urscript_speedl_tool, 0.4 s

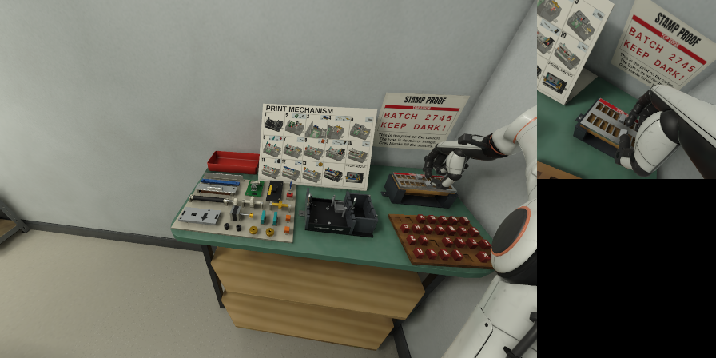R 545 445 576, -13 99 2, 14 -1 99, 8, tips 25 46 154, 25 88 157, 9 62 105, -14 57 94, -31 55 84. Base. Camera 535, 0 60 80, 100 0 0

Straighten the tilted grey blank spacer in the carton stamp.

speedl(in_tool([-0.001, 0.000, 0.009, 0.01, 0.17, 0.01]), a=5)
rq_move(240)
set_thumb([0.000, 0.000, 0.000])
set_index([0.000, 0.000, 0.000])
set_middle([0.000, 0.000, 0.000])
set_ring([0.000, 0.000, 0.000])
set_little([0.000, 0.000, 0.000])
set_base([0.000, 0.000, 0.000])
